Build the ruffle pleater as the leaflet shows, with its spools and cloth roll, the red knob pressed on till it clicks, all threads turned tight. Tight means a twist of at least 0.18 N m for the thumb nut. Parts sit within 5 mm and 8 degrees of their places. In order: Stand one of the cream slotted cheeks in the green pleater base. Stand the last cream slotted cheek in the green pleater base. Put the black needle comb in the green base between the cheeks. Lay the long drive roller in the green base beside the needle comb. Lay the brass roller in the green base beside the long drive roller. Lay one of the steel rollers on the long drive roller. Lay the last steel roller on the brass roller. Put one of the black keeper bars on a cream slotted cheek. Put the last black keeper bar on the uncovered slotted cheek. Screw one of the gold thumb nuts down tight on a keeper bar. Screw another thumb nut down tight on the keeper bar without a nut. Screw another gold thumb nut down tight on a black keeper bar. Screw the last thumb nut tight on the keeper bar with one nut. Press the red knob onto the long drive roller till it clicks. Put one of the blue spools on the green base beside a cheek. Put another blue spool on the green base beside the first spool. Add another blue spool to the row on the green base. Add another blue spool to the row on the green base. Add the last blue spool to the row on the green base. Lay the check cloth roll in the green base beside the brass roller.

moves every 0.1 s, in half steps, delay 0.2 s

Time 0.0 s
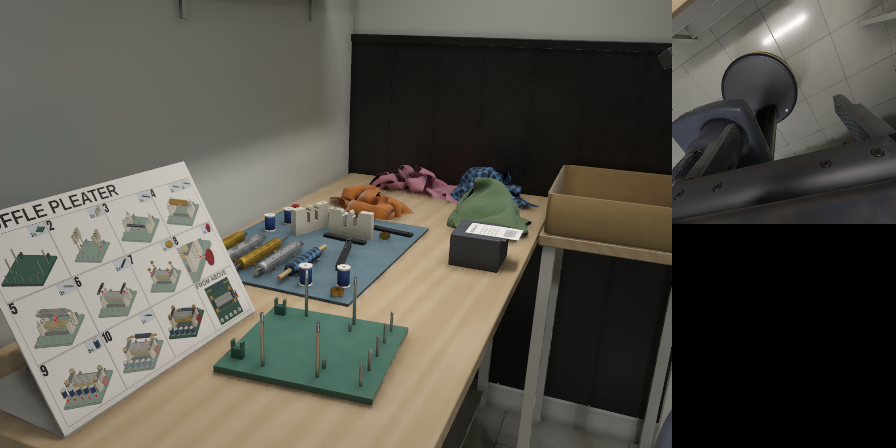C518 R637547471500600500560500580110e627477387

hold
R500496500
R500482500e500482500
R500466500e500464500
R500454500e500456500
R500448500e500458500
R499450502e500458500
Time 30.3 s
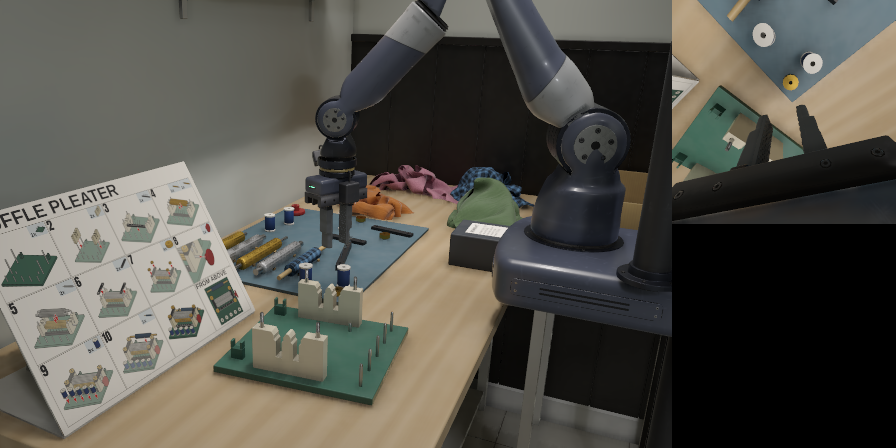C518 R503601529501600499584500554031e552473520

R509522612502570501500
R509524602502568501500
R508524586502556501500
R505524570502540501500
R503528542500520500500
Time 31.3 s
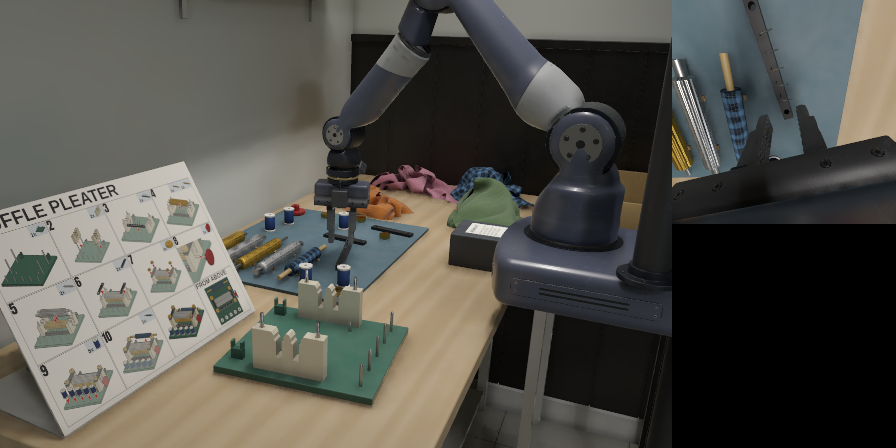C518 R506613564500600499599500484031e548484542

hold
hold
R501498498
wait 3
R503508499
R502520501
R500534500501500498500
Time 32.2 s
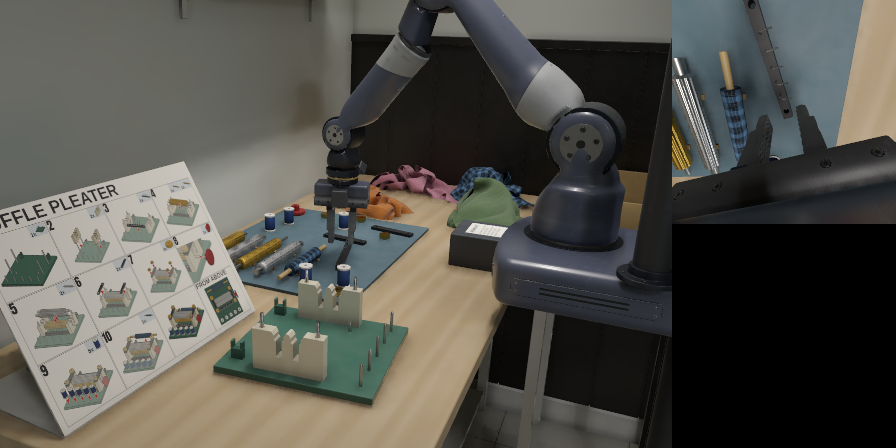C518 R505613564500600499599500484031e548484542

R500542500
R502540501
R502532501
R502522501
R501516498
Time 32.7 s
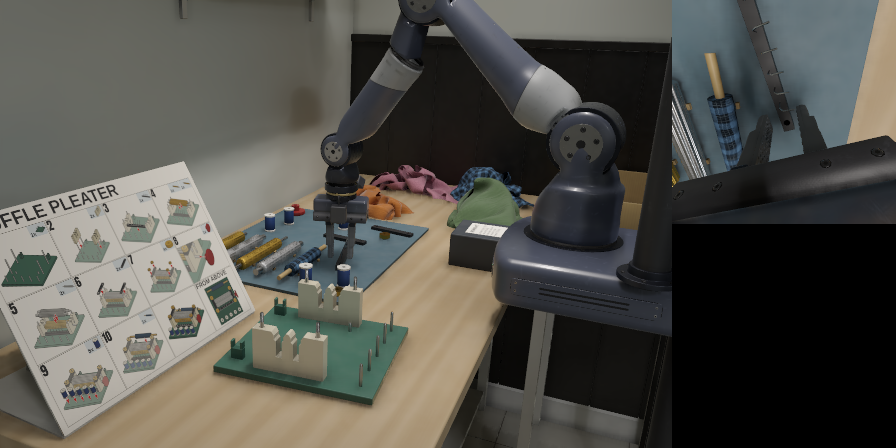C518 R505623564501600499599499484031e543491544

hold
hold
R502498501502500501469
hold
hold
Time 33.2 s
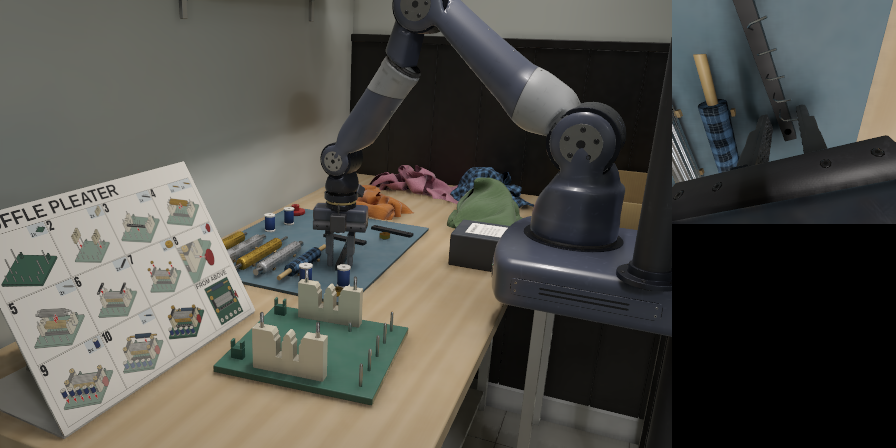C518 R505626564501600500599499484031e541493545

hold
hold
hold
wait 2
R503482499
R504462495
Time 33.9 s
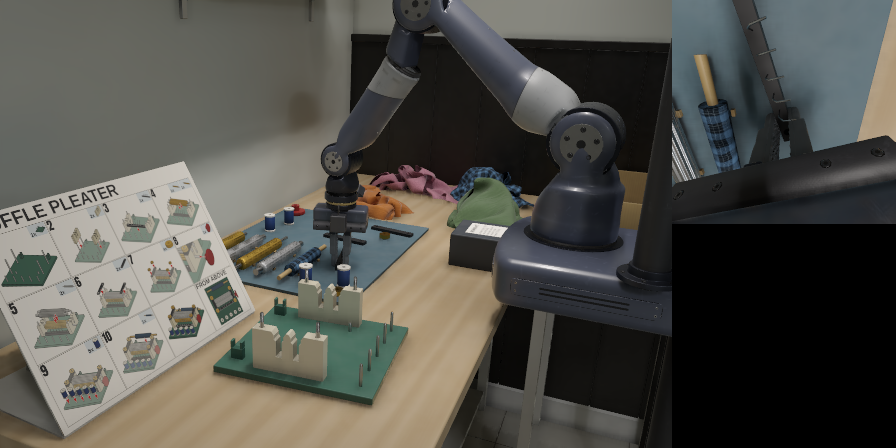C518 R505626564501600500599499484013e541493545

R503446480499494502500
R503440465500484500500
R504450456498462499500
R502464454498440499500
R504472450500430500500
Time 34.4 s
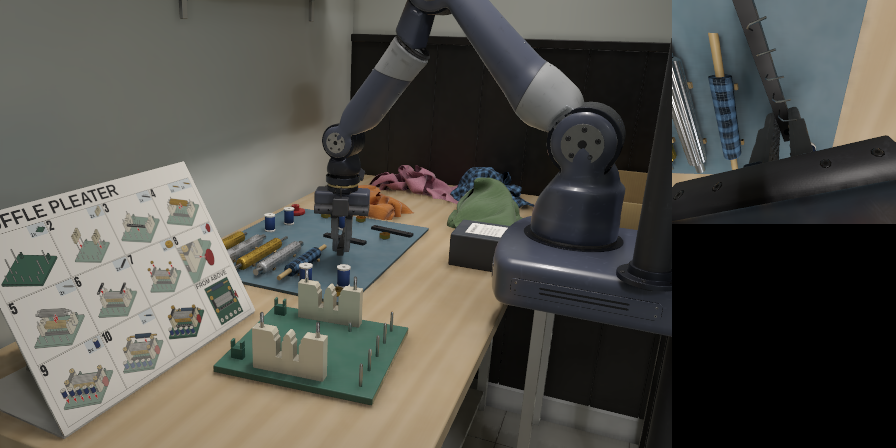C518 R506614557500600500600500499013e547483538

R505474442500428500500
R504476438500428500500
R503476435500428500500
R503476435498430499500
R506474434498430499500
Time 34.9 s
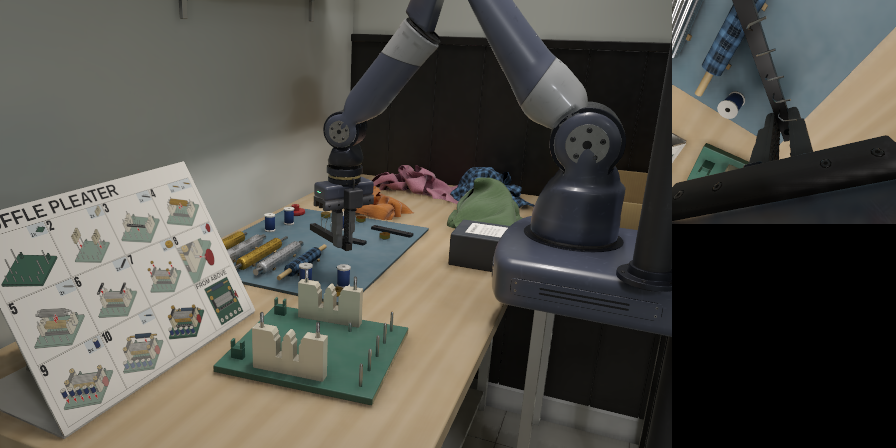C518 R506607541500600500578500562013e550476527

R506476434500430500500
R504476433500428500500
R503476435498430499500
R503474435498430499500
R505476436498430499500
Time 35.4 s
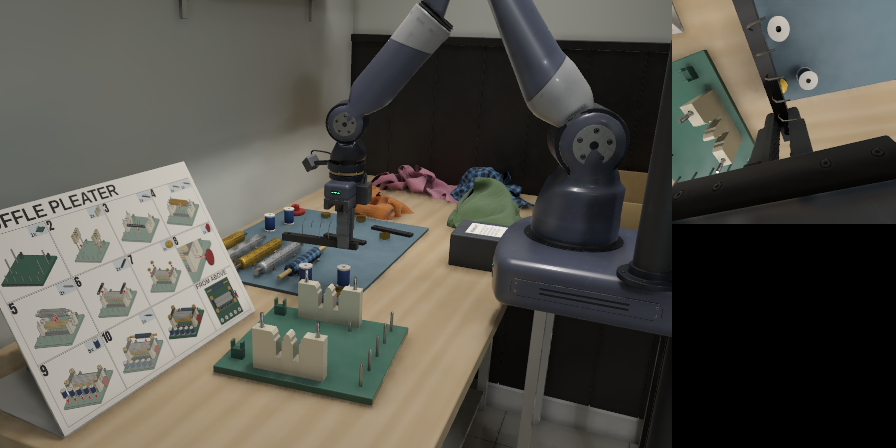C518 R507600522501600500521500598013e555471516

R505476436499428502500
R503476435499430502500
R503476435498430499500
R504480438498430499500
R504484439500428500500
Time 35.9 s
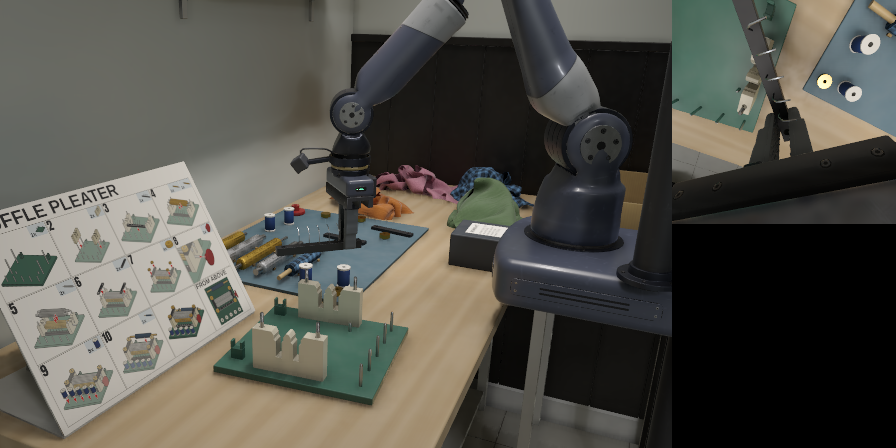C518 R508594504501600500455500589013e559468507

R503496446500430500500
R502508449498430499500
R503522458498438499500
R503534463497450501500
R503552469499472502500
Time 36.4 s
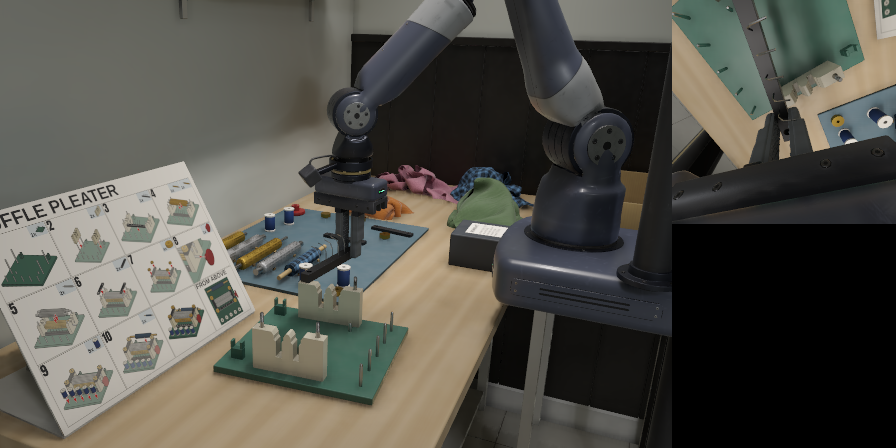C518 R508595489501600500410501544013e559468500

R500566477
R501572485
R502570494
R501558498
R500542500
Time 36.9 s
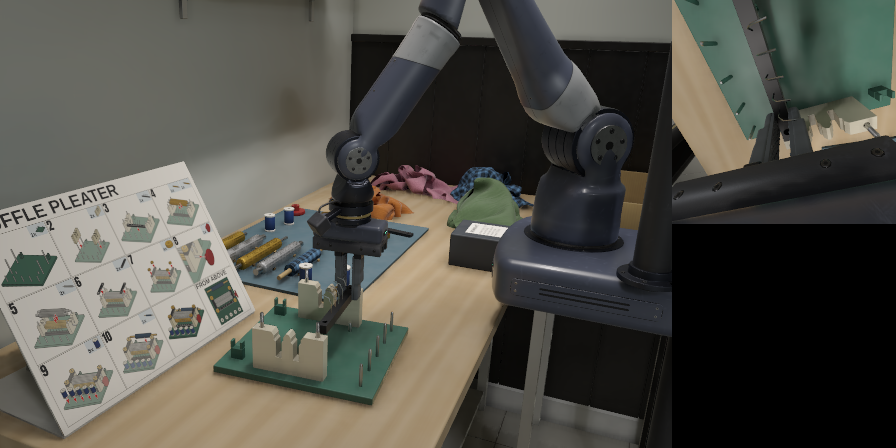C518 R509613483501600500405501532013e547478494

R502522501
R504506501
hold
hold
hold
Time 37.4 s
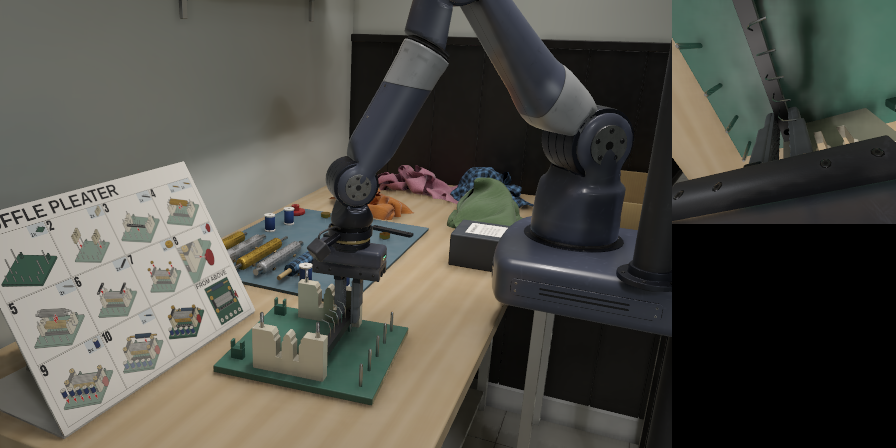C518 R509619483500600500405500532013e543482493

hold
hold
R501498503
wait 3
R503504503
R503508503
R501508503
R501508503
R501508503
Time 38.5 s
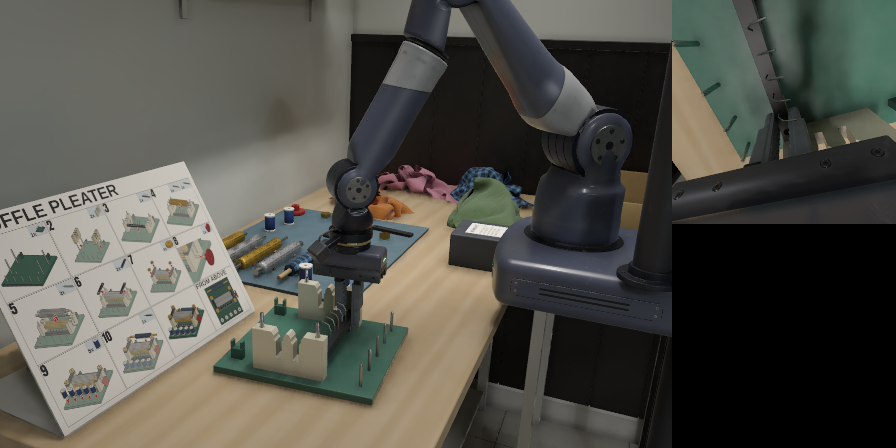C518 R509620484500600500405500532013e542484493

R502508501
R502514501
R502518501
R501514503
R501506503
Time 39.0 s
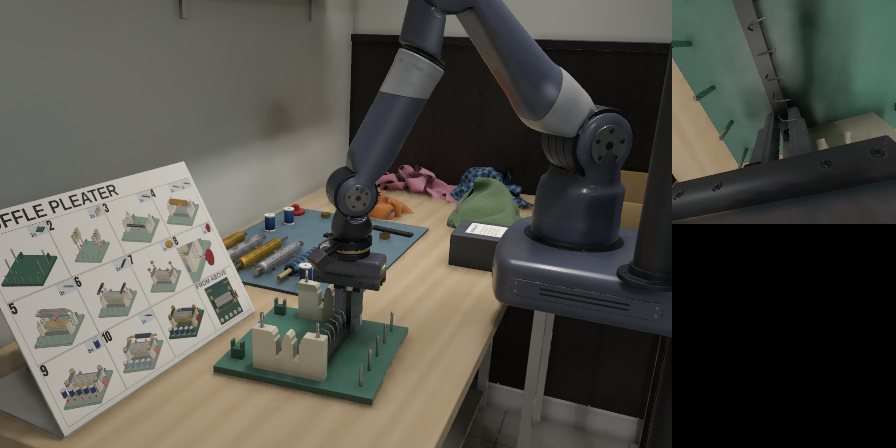C518 R509624484501600500405500532013e540486492

R502502501
hold
hold
R502500501501500498511
hold
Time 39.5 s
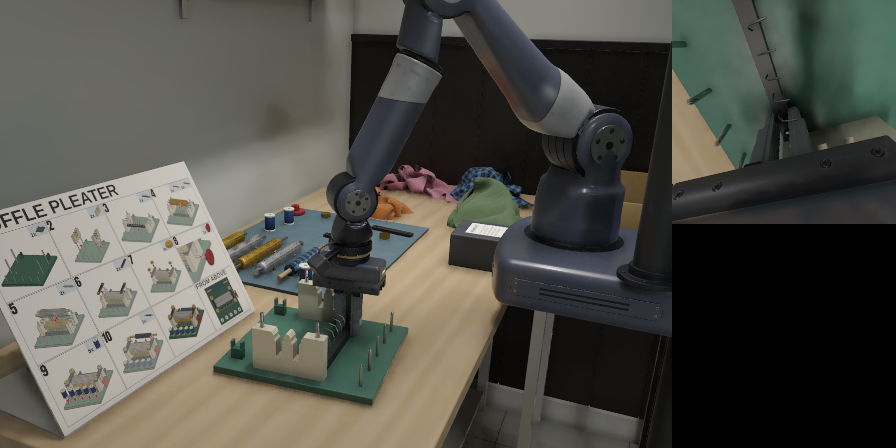C518 R509625484500600500405500532013e539487492

R501500503
hold
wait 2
R502482501
R502460501
R501436503
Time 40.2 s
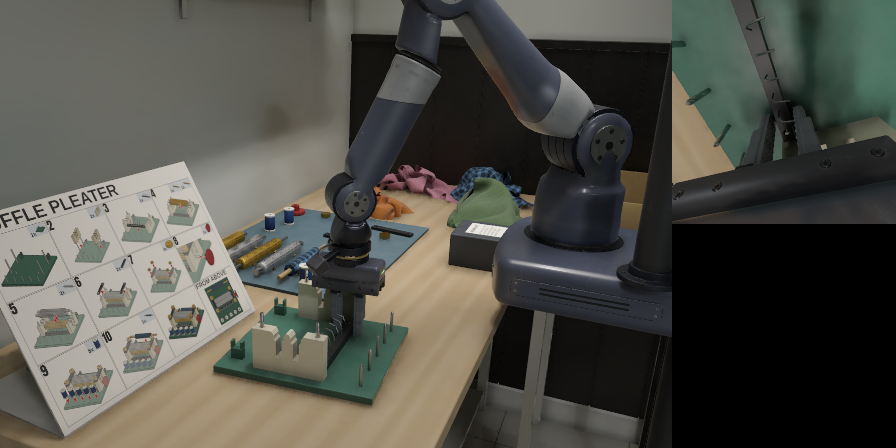C518 R509625484501600500405501532024e540486492

R500420506
R498412510
R496412518500500500518
R486414531
R475424548500502500500
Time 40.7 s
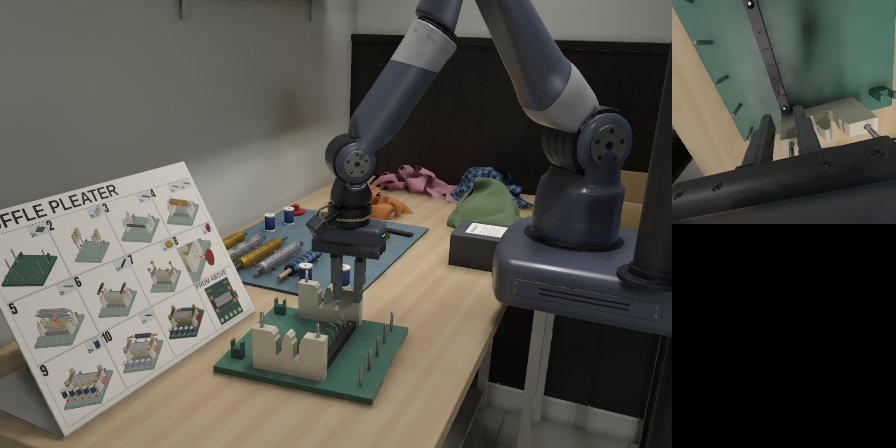C518 R508605485501600500405501532024e553473497

R463456576
R449490601500504500500
R443516611500504500500
R442528613500504500500
R442532613502504501500
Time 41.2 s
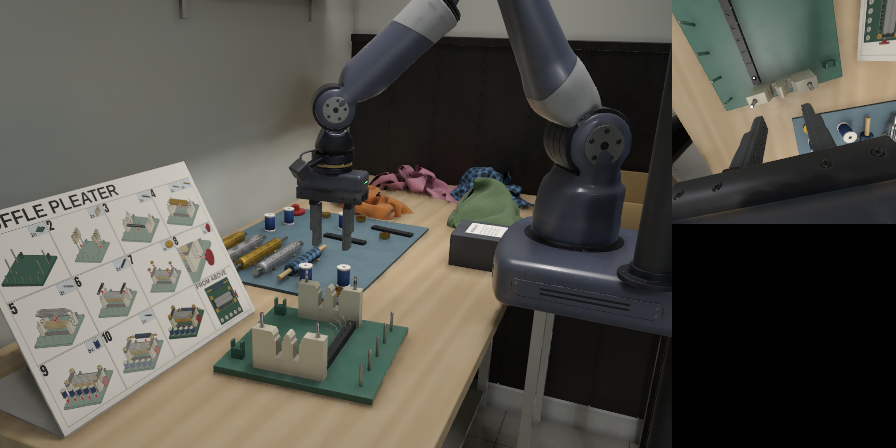C518 R498593504501600499406501535042e553472509

R443532611502504501500
R443530611502504501500
R442532613501504503500
R442532613501504503500
R443530611
